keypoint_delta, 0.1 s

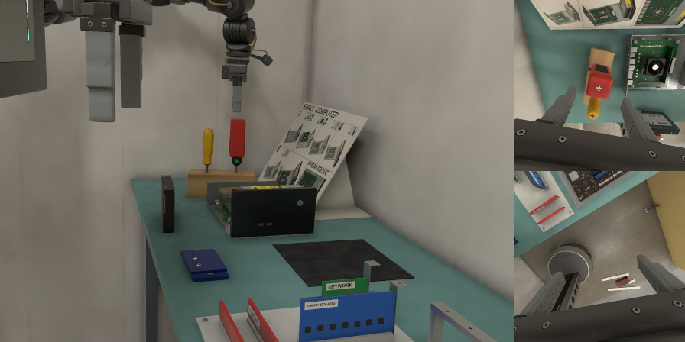R -129 50 509, 0 100 0, 3 0 -100, 110. L -51 149 1510, 0 100 0, 6 0 -100, 68. Base. Camera 411, 1 21 98, 100 -4 0

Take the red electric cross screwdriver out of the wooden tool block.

R500500500 L507507500504500501497500500 B500500500
